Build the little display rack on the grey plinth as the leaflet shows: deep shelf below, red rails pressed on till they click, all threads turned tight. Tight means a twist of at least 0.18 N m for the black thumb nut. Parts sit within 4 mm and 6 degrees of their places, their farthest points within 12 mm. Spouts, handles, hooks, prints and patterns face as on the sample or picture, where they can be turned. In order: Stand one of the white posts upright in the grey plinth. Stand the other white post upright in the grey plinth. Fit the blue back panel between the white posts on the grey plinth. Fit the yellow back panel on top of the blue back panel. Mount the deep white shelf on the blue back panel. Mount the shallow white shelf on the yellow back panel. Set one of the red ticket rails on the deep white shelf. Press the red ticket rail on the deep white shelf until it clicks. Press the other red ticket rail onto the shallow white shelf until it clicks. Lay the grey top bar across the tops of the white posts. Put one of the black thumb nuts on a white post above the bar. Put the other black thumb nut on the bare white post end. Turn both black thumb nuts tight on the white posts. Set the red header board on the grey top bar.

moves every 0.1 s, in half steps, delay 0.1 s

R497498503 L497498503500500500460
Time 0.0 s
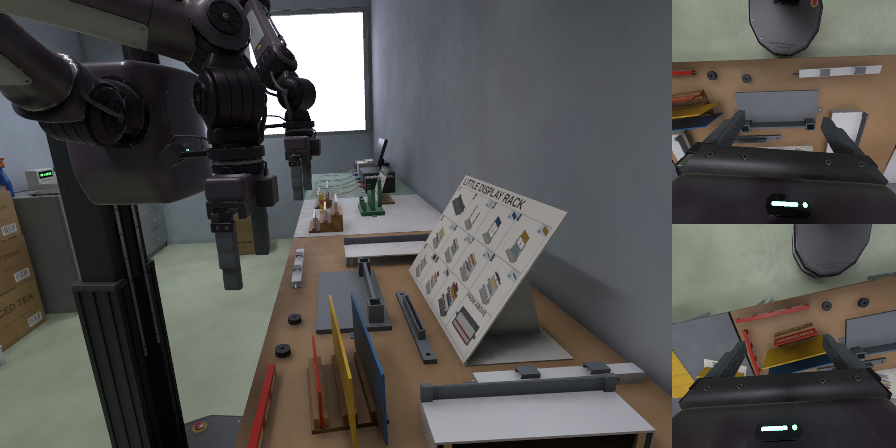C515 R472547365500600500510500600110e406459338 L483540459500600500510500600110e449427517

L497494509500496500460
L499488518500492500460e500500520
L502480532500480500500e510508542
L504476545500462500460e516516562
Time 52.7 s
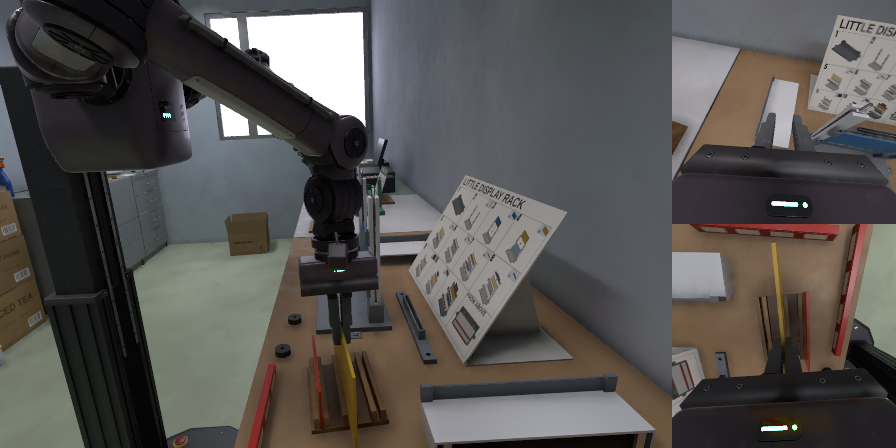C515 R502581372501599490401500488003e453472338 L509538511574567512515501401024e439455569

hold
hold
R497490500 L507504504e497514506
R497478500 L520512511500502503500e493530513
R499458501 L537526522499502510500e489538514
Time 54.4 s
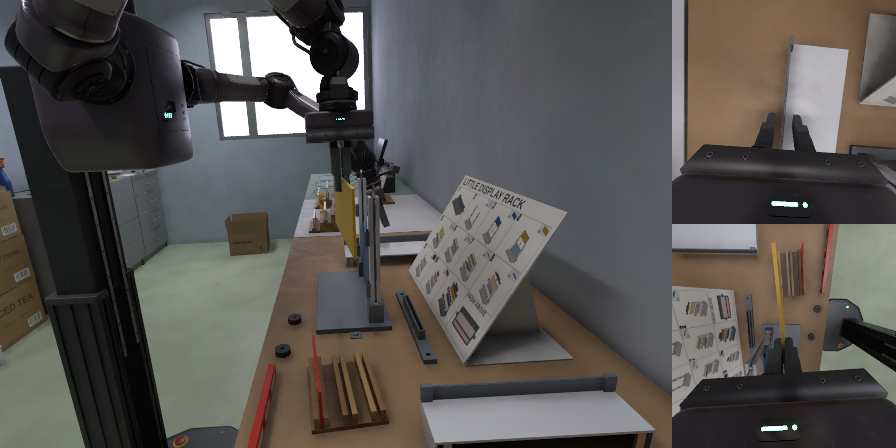C515 R505527409501599489401500488003e459437360 L540582533532595501502500400024e457475556

R515418580500506500500e498446589 L497502500
R518422583503506500500e497454593
R522426584503506500500e495464598
R528432587501506499500e496476606
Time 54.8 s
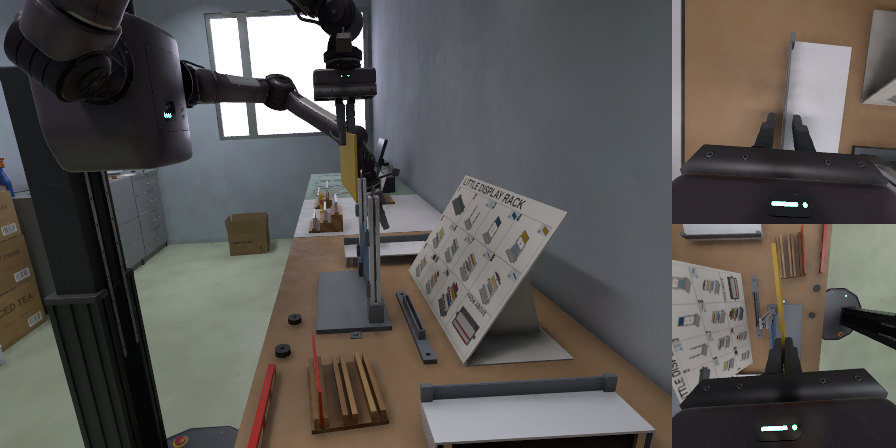C515 R509510428501599490400500492003e457423378 L540584533532595500502500400024e458476555

R528444590501506499500e494486616
R528464584501506499500e500504610
R527484576501504499500e508522596
R521514550e517530566
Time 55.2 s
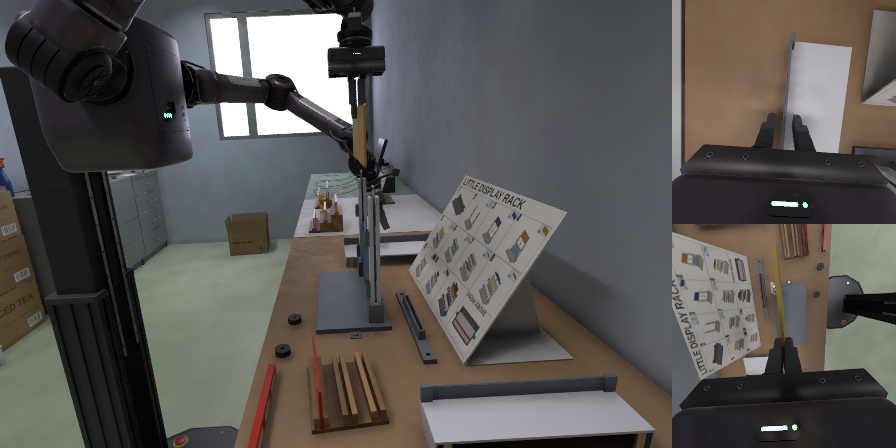C515 R515499446500600490400500496003e455420402 L540584533533595500502500400024e458476555

R513534527501502499500e521532533
R504538504e520526511
R498532496e516518501
R496516493
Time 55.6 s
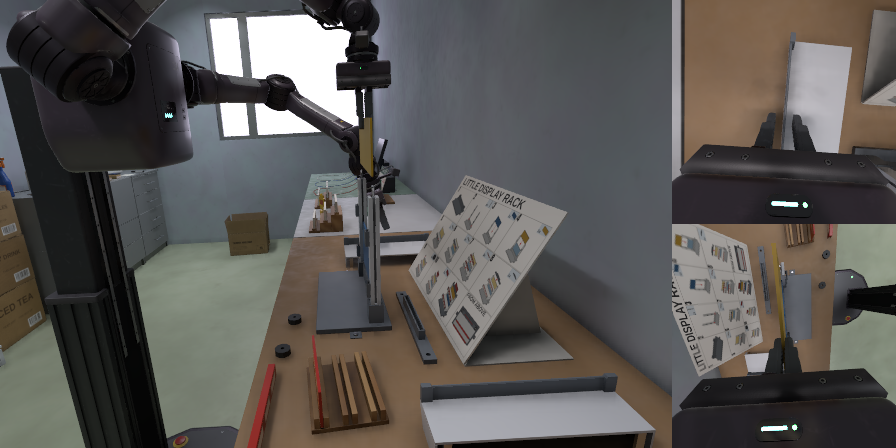C515 R519505454501600490400500498003e459425410 L540584533532595500502500400024e458476555

hold
hold
hold
R497500497
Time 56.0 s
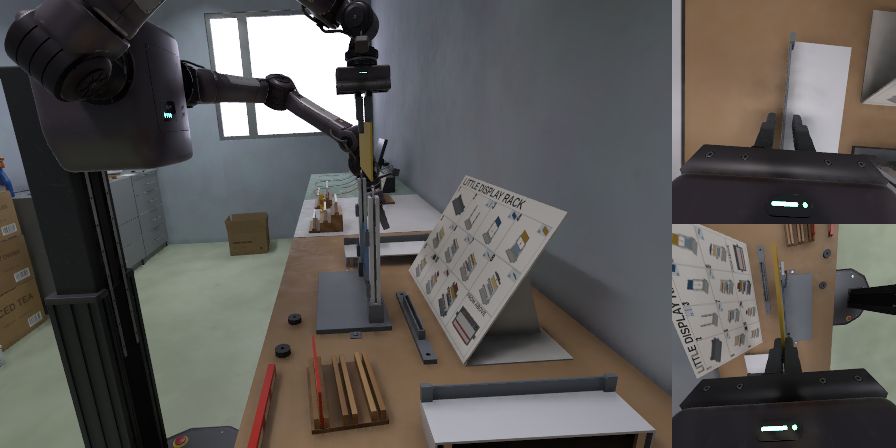C515 R519507454501600491400501498003e459426409 L540583533533595500502500400024e458476555

hold
R496500493
R496500493 L497496494
R496498493
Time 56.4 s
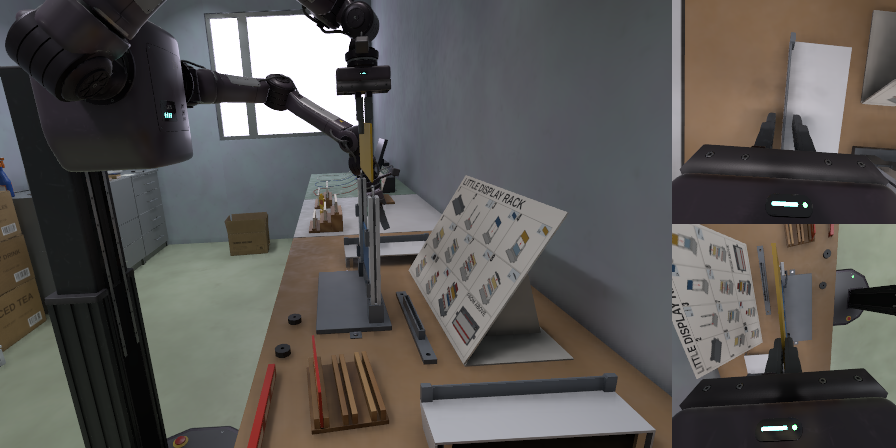C515 R519508453501600491400501498003e460426409 L540584533533595500502500400024e458476555

hold
R497498497
hold
R497500497
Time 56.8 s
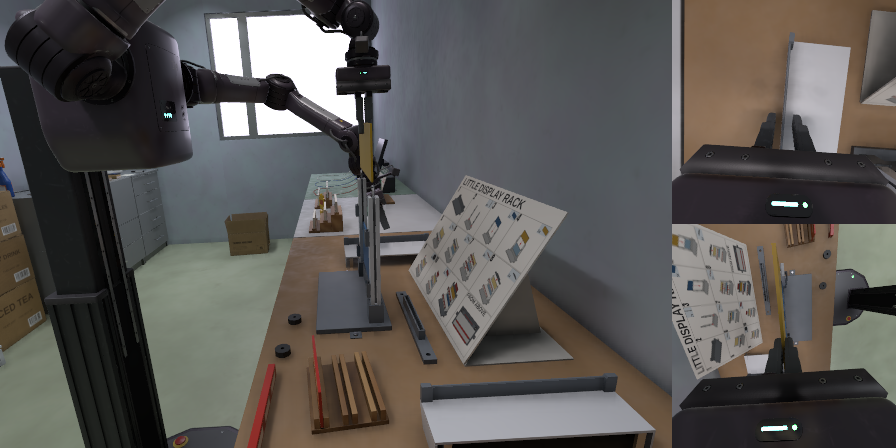C515 R519508453501600491400501498003e460426408 L540583532533595501502500400024e458476555

R497504497501500501500
R498506496
R498508496503500500500
R497510497503500500500
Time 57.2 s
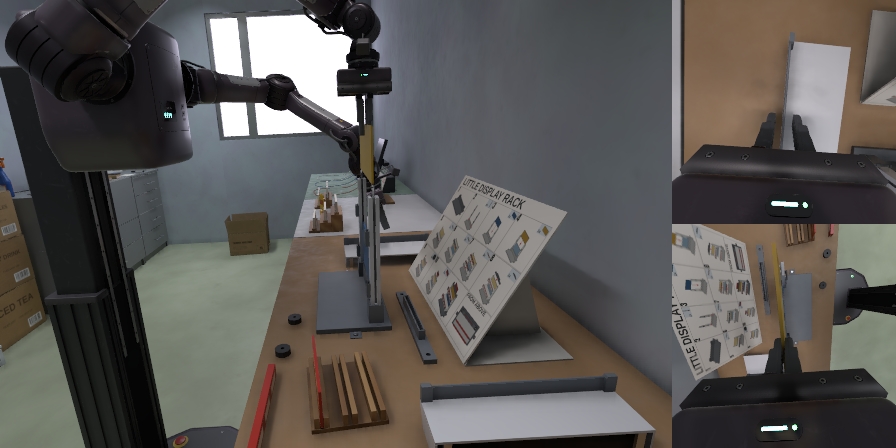C515 R519509453500600492400500498003e460426408 L540583533533595500502500400024e458476555

R496510496501502501500
R497510497
R497510497
R496510499
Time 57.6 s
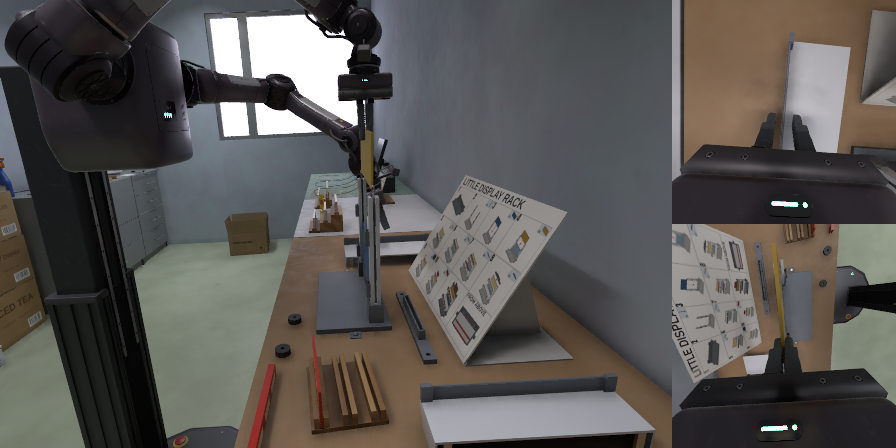C515 R519511453500600493400499498003e461427407 L540583532533595500502500400024e458476555

R496508499
R496508496
R496510493
R497510494
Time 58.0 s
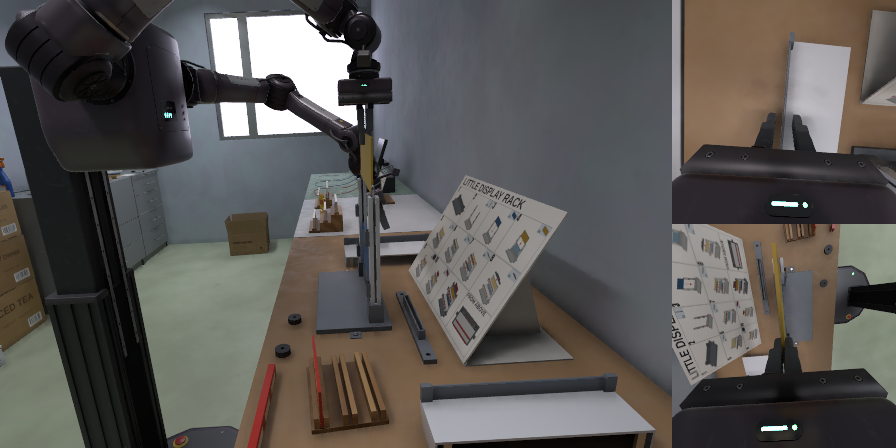C515 R519513453500600492400499498003e462428407 L540583533533595500502500400024e458476555

R497508494497500500500
R497508497
R496508499497500500500
R497508500497500500500
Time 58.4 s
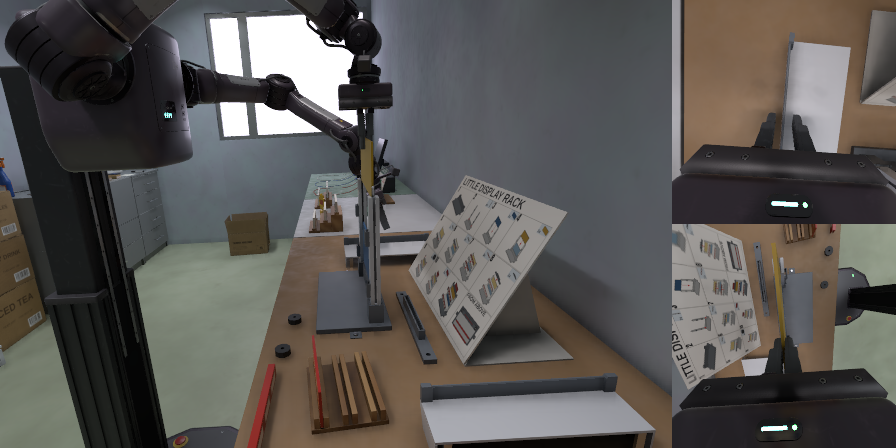C515 R519516453499600491400499498003e463430407 L540583533533595500502500400024e458476555

hold
R496500499
hold
hold
hold
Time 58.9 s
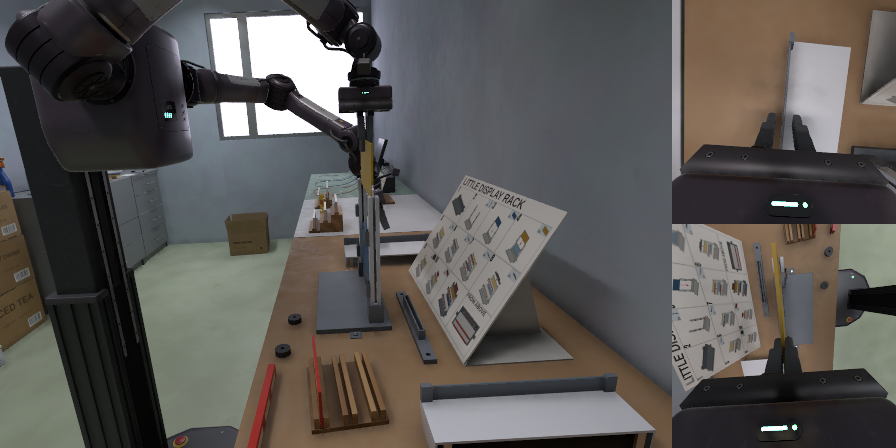C515 R519517453499599490400499498003e463430409 L540583533533595501502500400024e458476555

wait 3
R496498499
hold
hold
R496500496
R496506496499500499500
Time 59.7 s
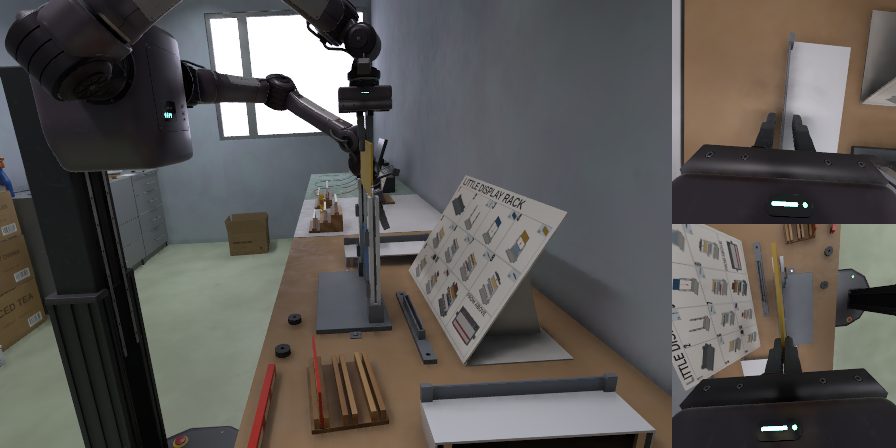C515 R519517453499599490400499498003e463430409 L540583533533595500502500400024e458476555

R497518494
R497542494
R496562496500498500500
R497576497
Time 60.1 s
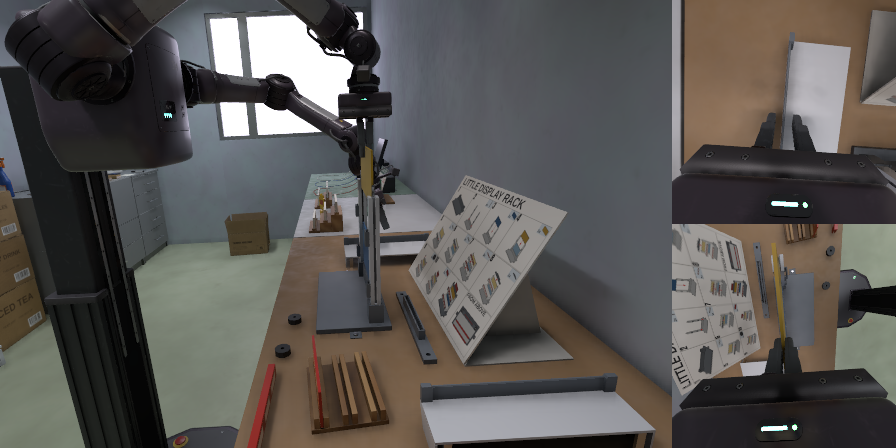C515 R519522453500599489400500498003e465433408 L540583533533595500502500400024e458476555

R497578497
R496564499
R496546499
R497526497e511530505
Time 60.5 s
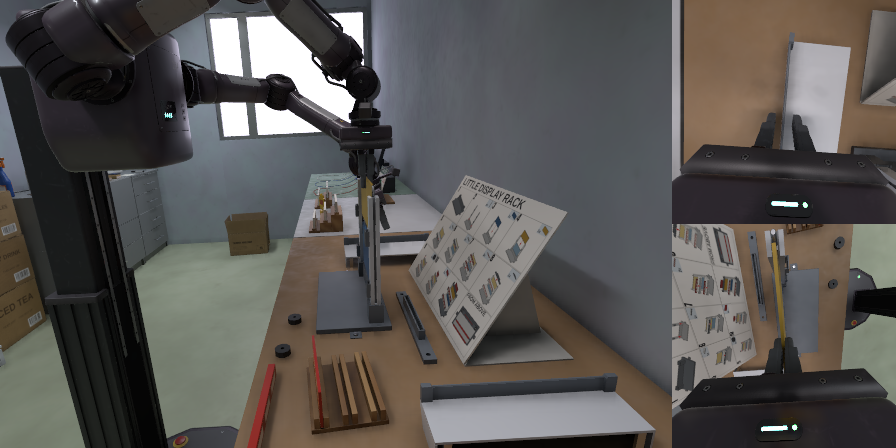C515 R519538453500599489400499497003e470441408 L540584532532595500502500400024e458476555

R496512496
hold
hold
R497500497
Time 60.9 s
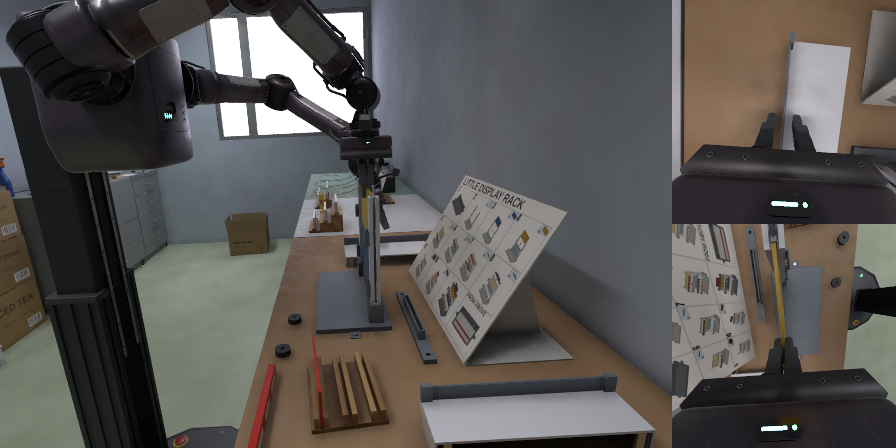C515 R519542453500599489400500497003e471444407 L540583533533595500502500400024e458476555

hold
hold
L499504499
L497510497
L496520499
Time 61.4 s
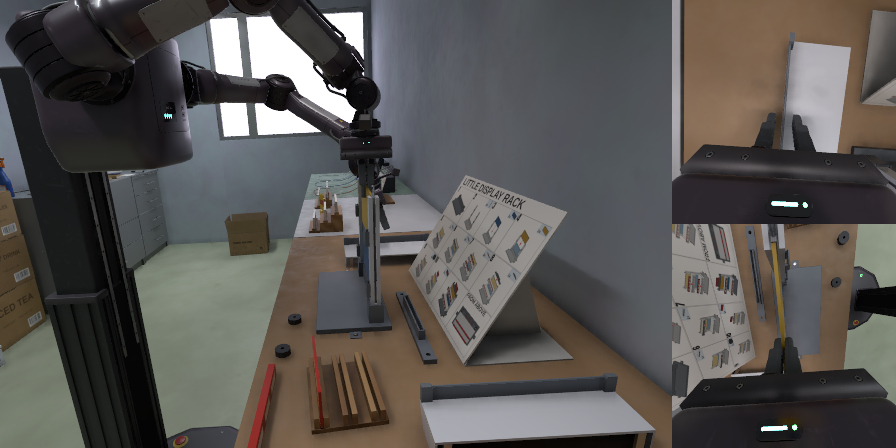C515 R519542453500599489400500497003e471444407 L540584533533595501502500400024e458476555

L497528500
L497534500
L497532497
L497524497
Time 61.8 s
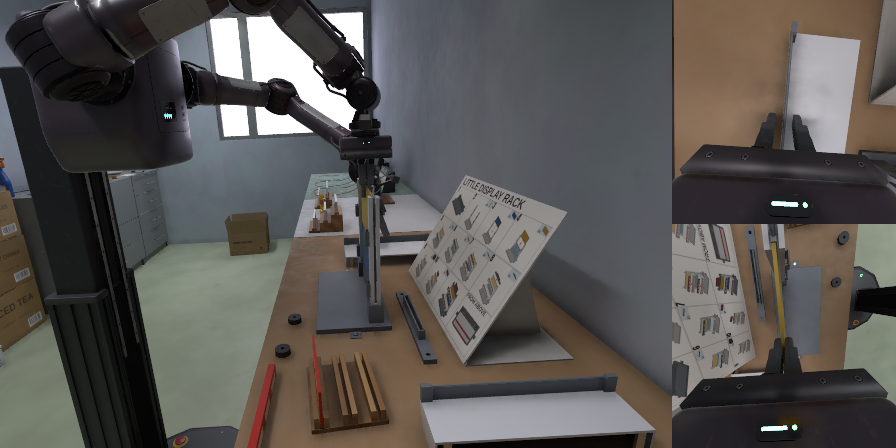C515 R519542453500599489400500497003e471444407 L540590533532595500502500400024e459480553

L497514497
hold
hold
L499496499500500500476
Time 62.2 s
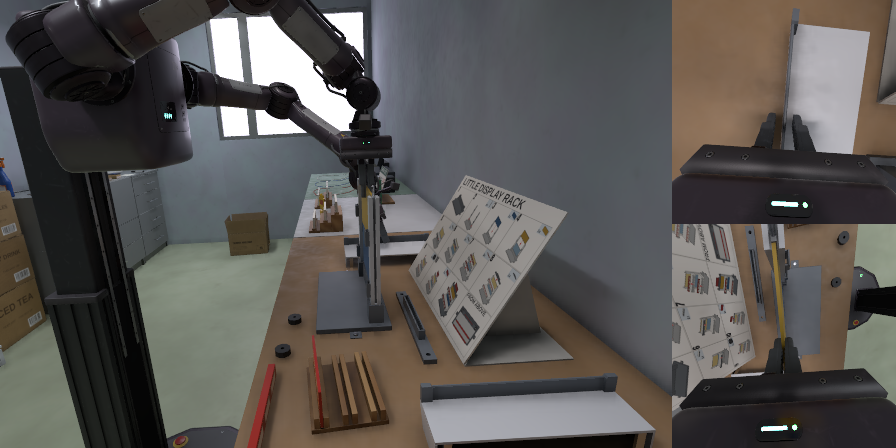C515 R519542453500599489400500497003e471444407 L540594532532595501502500400024e460483552

hold
hold
hold
hold
hold
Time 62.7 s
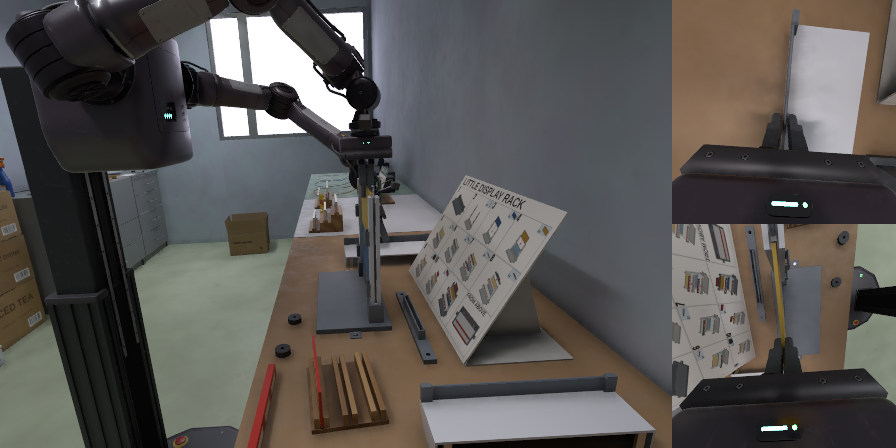C515 R519542453500599489400500497003e471444407 L540594532532595500502500400004e460482552

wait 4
L496498499
hold
hold
R496500496499500499515
hold
hold
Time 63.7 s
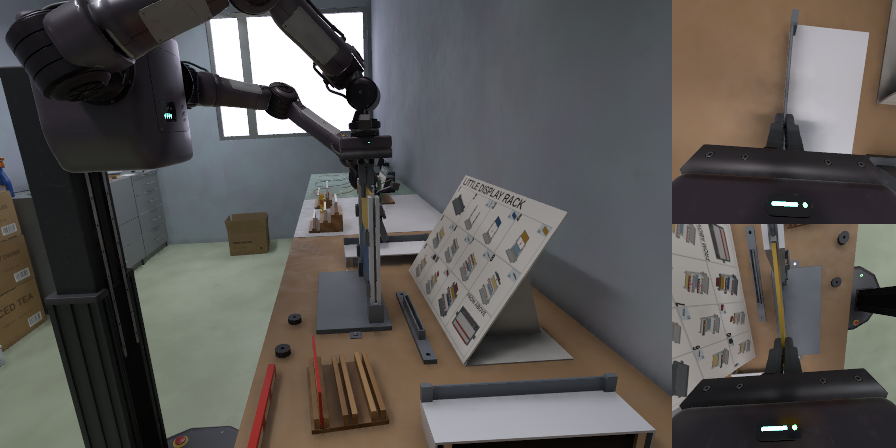C515 R519542453500599489400500497003e471444407 L540594533532595500502500400003e460482552

hold
hold
hold
R497496497 L499496499
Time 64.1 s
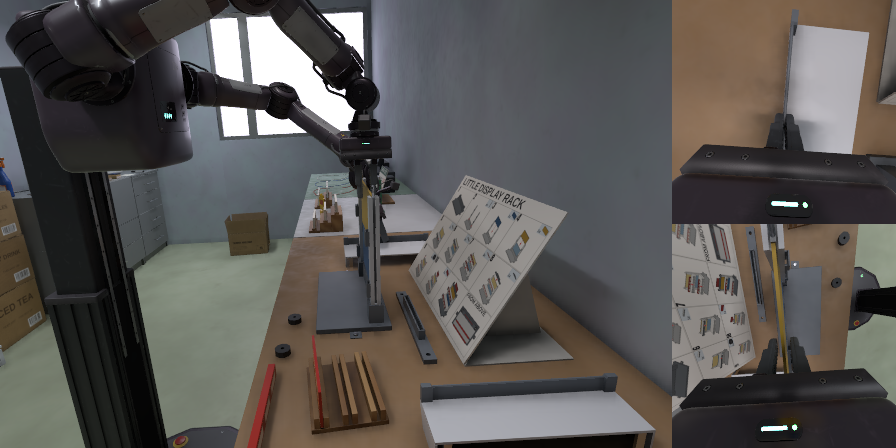C515 R519543453500599489400500497018e471444407 L540594533532595500502500400003e460482552

R497490497 L499488499
R497480497 L496478499
R498464496 L489458497
R500450492 L476442496500494500500
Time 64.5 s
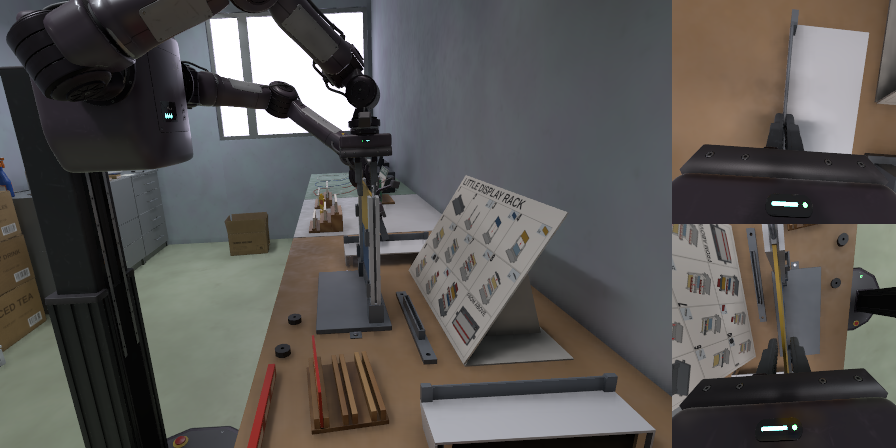C515 R519541453500599489400500497018e471443407 L540592533532595501502500400003e459481553

R505446474500498500500 L447440491500482500500
R519450451499494501500 L416448489500470500500
R535468426496482502500 L395460483500458500500e461480538
R549488405493466499506 L389468474500450500500e471490528
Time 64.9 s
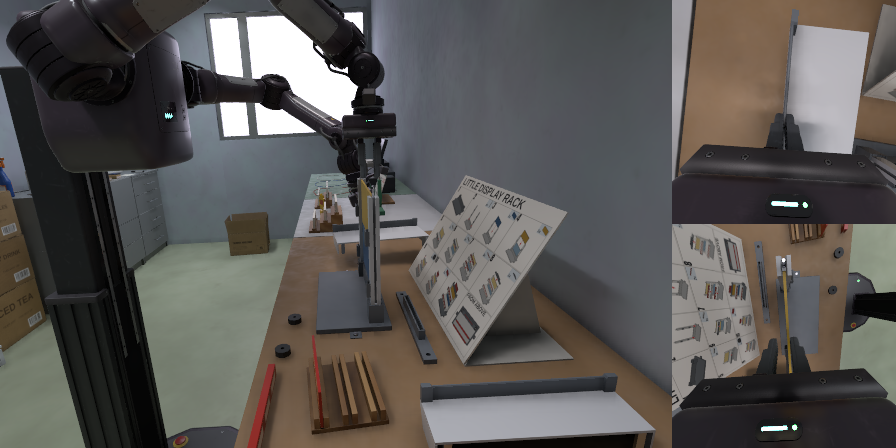C515 R522530448500599488400500495018e468438405 L529581532532595505515500401003e452474562

R558512398490456496500e509512476 L386474466500448500500e483496515
R558530398487452496500e520534470 L389474458499448501500e499498501
R556544401487448493500e524544457 L394474446500448503500e519500485
R551552405487448493500e523552444 L401474436500448503500e543498464
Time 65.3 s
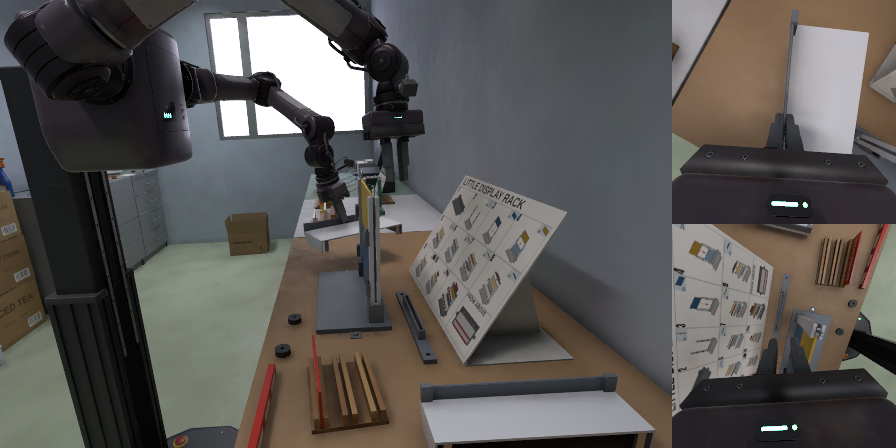C515 R534531427506598482406500465018e470439398 L504574525528594517552499415003e446472566

R547554407488448492500e520558436 L408470423500448500500e569474436
R546556405490448490500e512560426 L419468412500448500500e584448400
R541556404491448489500e505556422 L431468401501446501500e586434372
R539554404491448489500e495556418 L442468395500446503500e571430355
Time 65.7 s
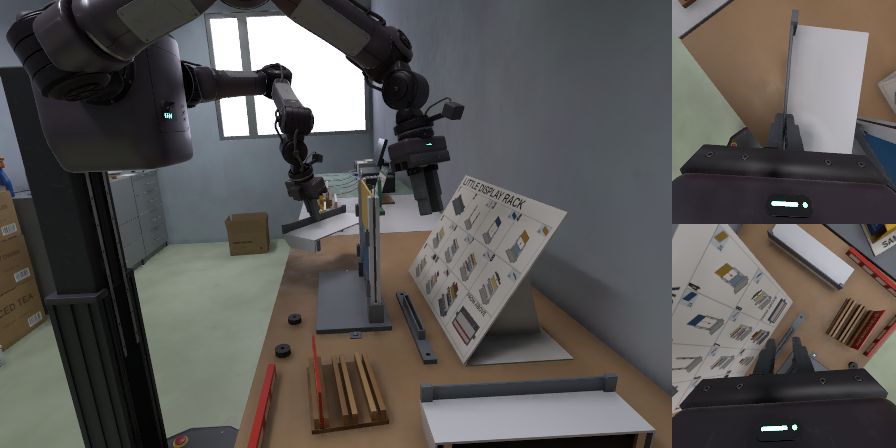C515 R546544406520596479428499431024e473450382 L484568509520595526581499441003e459466553

R537554406494448489500e488552420 L455470391501446501500e550432349
R534554406495448487500e480554420 L467474386500448500500e529438348
R532552409494448486500e472564419 L480480382500450500500e511448355
R527554410497448486500e469562429 L491484381500456500500e503478375
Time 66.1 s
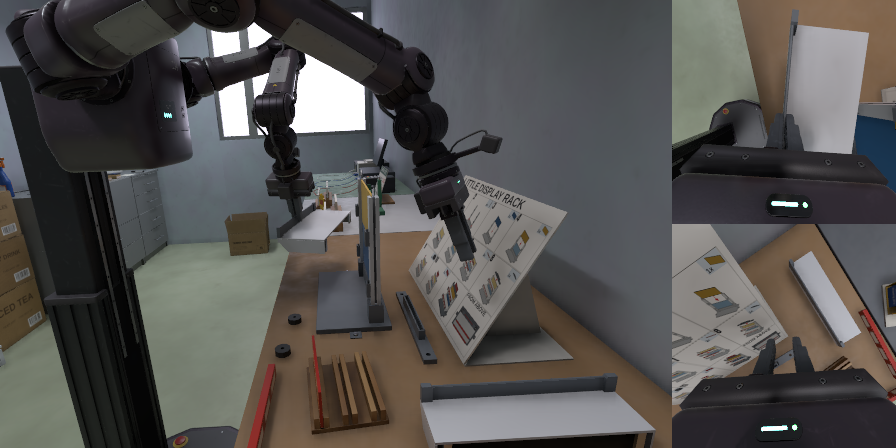C515 R555556385535592485460500408024e470461363 L475562485507594532598500479003e471451521

R526556412498450487500e469556446 L506494384499472499500e502510397
R523560417498456487500e476556464 L519508393497488500500e499524408
R517566436500470492500 L529522423
R512568456500484494500 L534530452499500499500
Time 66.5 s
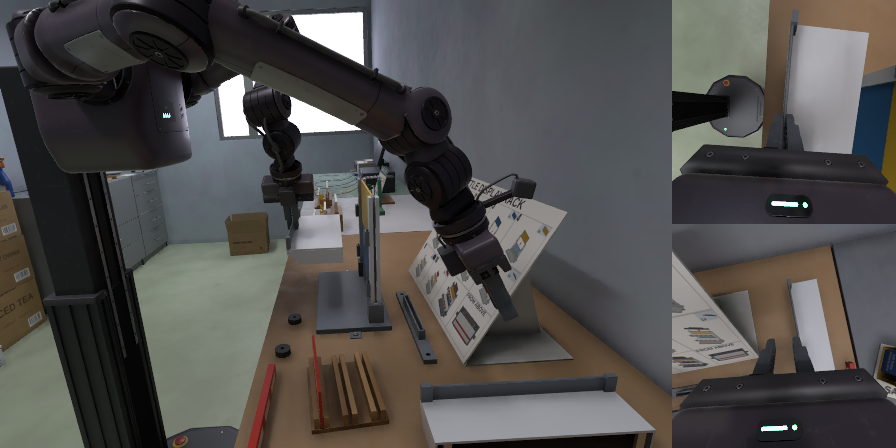C515 R561570364546589497496499400024e463474349 L476561459499594533600500502003e471451496

R505552480 L532530481
R499534499 L524524498
R496514504501500499500 L510512504
hold
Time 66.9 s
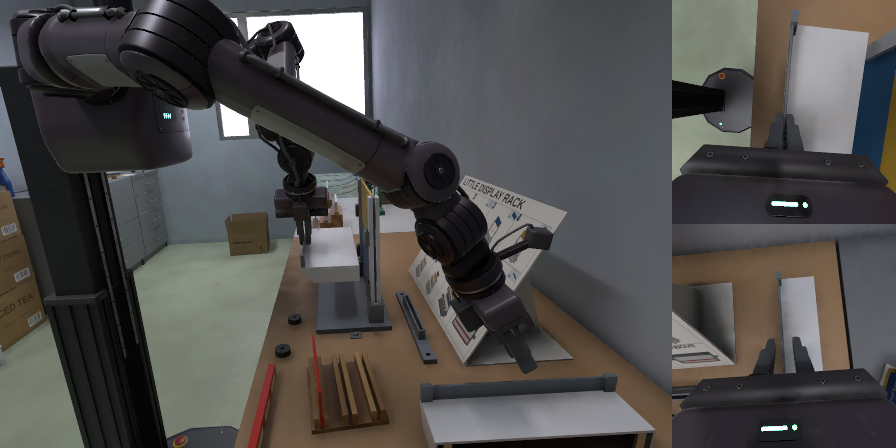C515 R563583357548588501503499400024e464482351 L483568452499594533600500502003e471457488

hold
hold
L499498501
hold
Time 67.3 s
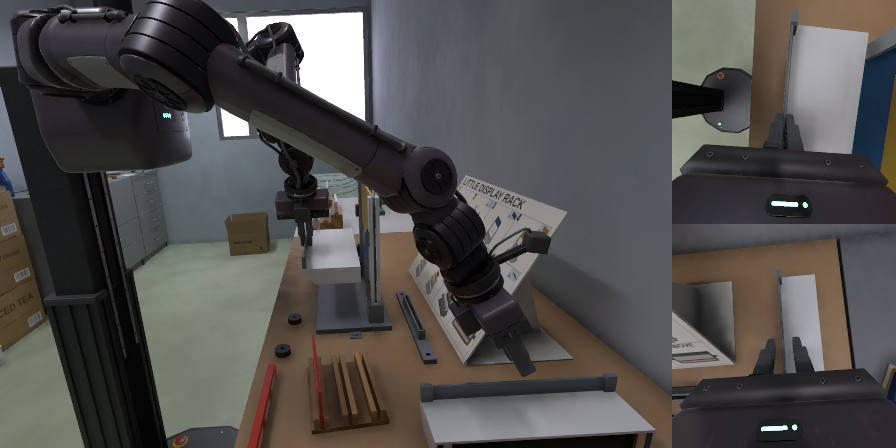C515 R563583357549587501503500400024e464482351 L484568453500595533600500501003e471457488

R497496506 L499498504
R497496509 L499500507
hold
hold
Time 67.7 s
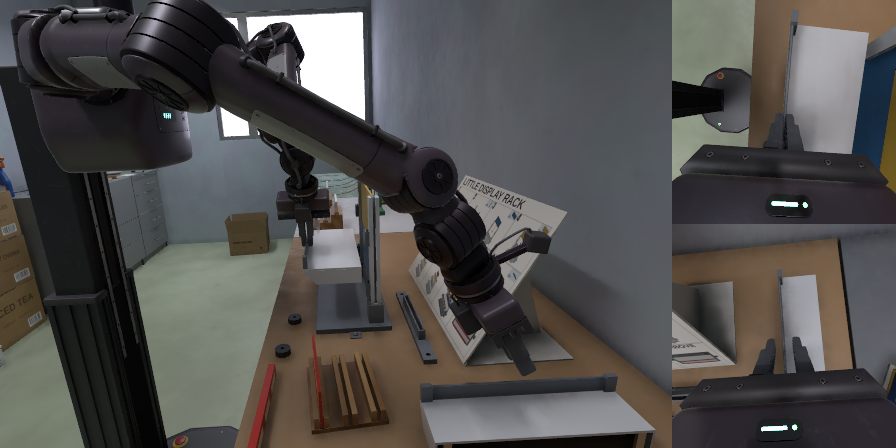C515 R563583358549587501503500400024e464482351 L484568453500595533600500502003e471457488

hold
L499498501
R497496503 L503498503
L506498503
L509500503
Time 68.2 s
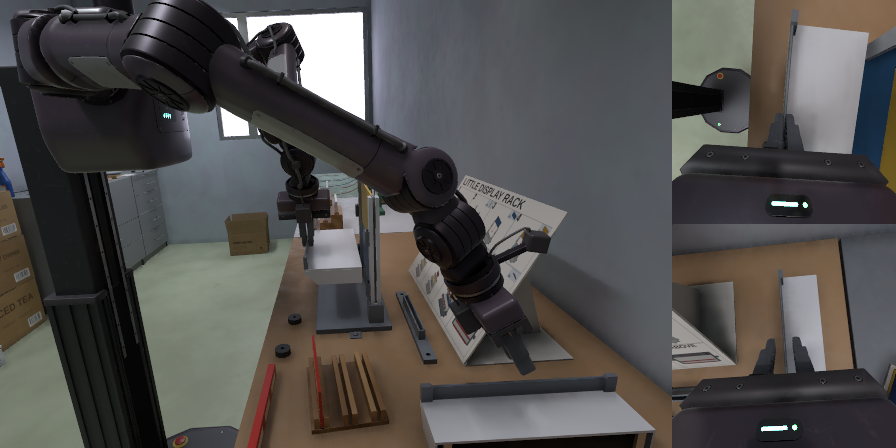C515 R563583358549587501503500400024e464482351 L484568453500595533600500502003e471457488

L509500503500498497500
L509500503
L507502501
L504506501
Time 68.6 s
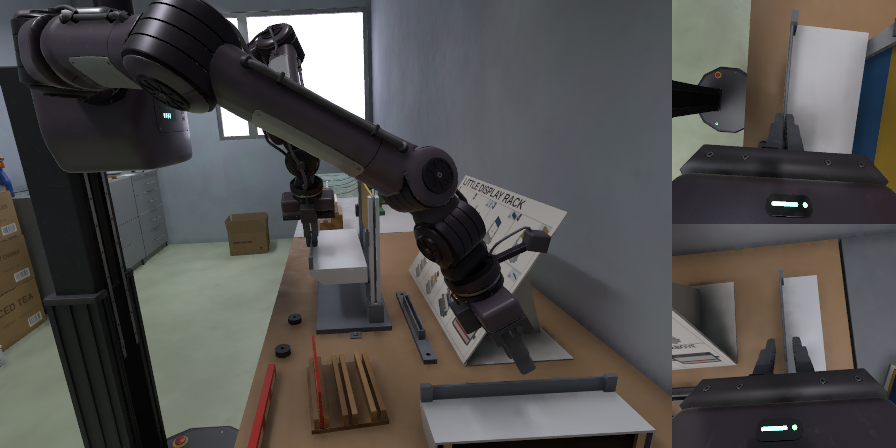C515 R563583358549587501503500400024e464482351 L487569453500595533600499502003e471458488

L503506503
L503508503
L500508503
L499508501
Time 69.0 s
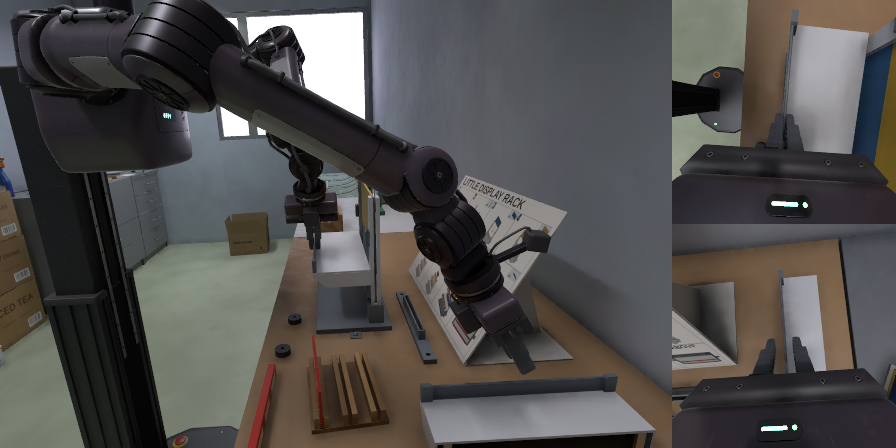C515 R563583358549587501503500400024e464482351 L488571453500595533600499502003e471459487

L499510501
L499510501
L499508501
L497508503
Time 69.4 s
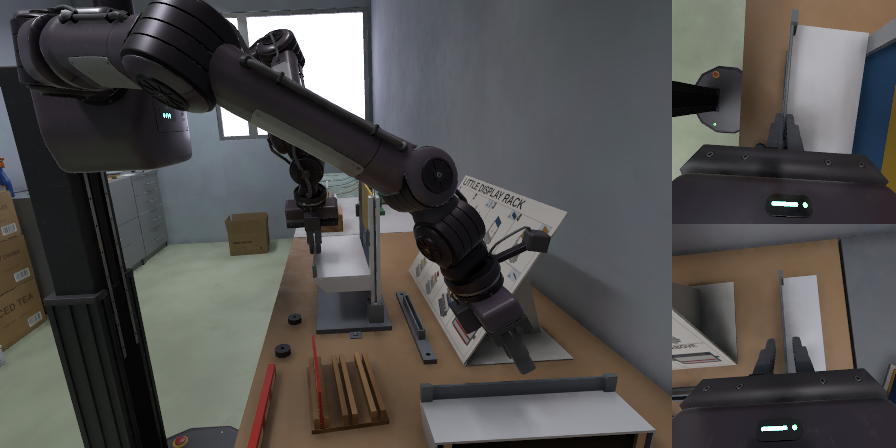C515 R563583358549587501503500400024e464482351 L488573453500595533600499502003e471461487

L497510503
L499510501
L499508501
L497508503
